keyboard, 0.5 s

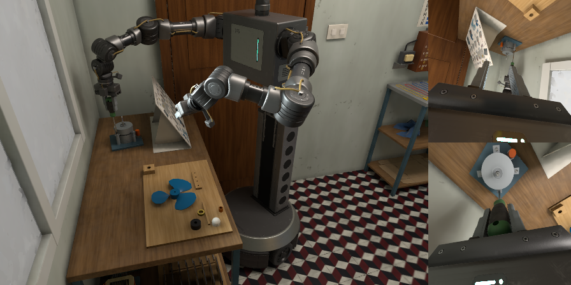R -504 619 1359, 0 100 0, 97 0 -26, 33. L -125 515 1069, -45 62 64, -82 0 -57, 40. Base. Camera 842, -1 52 86, 100 2 0

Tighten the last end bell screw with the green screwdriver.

R> a1 w2 e62 x13
